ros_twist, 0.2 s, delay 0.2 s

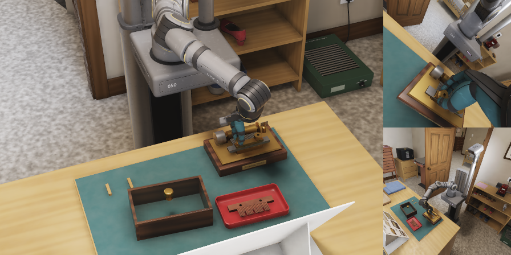R 520 38 94, 15 -2 -99, -98 14 -15, 15, tips 13 26 104, 20 54 105, 5 55 104. Base. Camera 1693 -472 1221, -73 23 -65, 33 94 -3

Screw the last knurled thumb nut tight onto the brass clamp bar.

twist: {linear: {x: -0.002, y: -0.002, z: -0.001}, angular: {x: -0.02, y: 0.01, z: -1.08}}
gripper: {position: 0.000}
thumb: {thumb_x: 0.002, thumb_y: 0.009, thumb_z: -0.003}
index: {index_x: 0.000, index_y: 0.000, index_z: 0.000}
middle: {middle_x: 0.001, middle_y: -0.005, middle_z: -0.002}
cmd_vel: {linear: {x: 0.000, y: 0.000}, angular: {z: 0.00}}
